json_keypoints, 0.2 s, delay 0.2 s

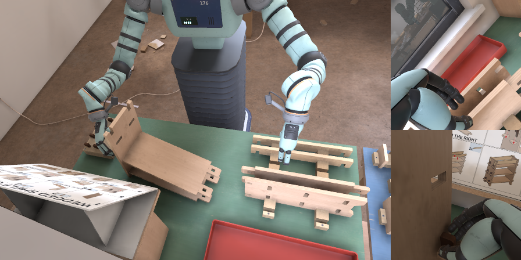R 630 -180 974, 12 54 -83, 99 -16 4, 19, tips 13 23 104, 18 57 105, 3 53 104. L 589 358 1004, 0 0 -100, -100 4 0, 20, tips 12 -23 104, 18 -56 106, 4 -56 105. Base. Camera 991 298 1692, -53 -26 -81, -23 96 -15
{"right": {"points": [616.6, -245.0, 1073.9, 611.0, -176.8, 973.4, 649.8, -182.9, 974.8], "thumb": [12.6, 23.2, 104.3], "index": [18.2, 57.0, 105.2], "middle": [3.5, 53.2, 104.0]}, "left": {"points": [589.2, 357.5, 1124.0, 569.1, 358.3, 1004.1, 608.8, 356.7, 1004.0], "thumb": [12.4, -23.2, 104.4], "index": [17.6, -55.6, 105.6], "middle": [3.5, -55.5, 105.1]}, "base": [0.0, 0.0, 0.000]}

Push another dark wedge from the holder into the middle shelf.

{"right": {"points": [618.3, -245.9, 1072.4, 610.8, -177.4, 971.9, 653.0, -184.1, 973.3], "thumb": [12.6, 22.9, 104.2], "index": [17.4, 55.8, 105.4], "middle": [3.0, 59.0, 106.7]}, "left": {"points": [590.3, 357.0, 1123.6, 570.1, 358.0, 1003.7, 609.9, 356.4, 1003.6], "thumb": [12.6, -23.5, 104.5], "index": [17.5, -55.1, 105.2], "middle": [3.3, -55.4, 104.3]}}
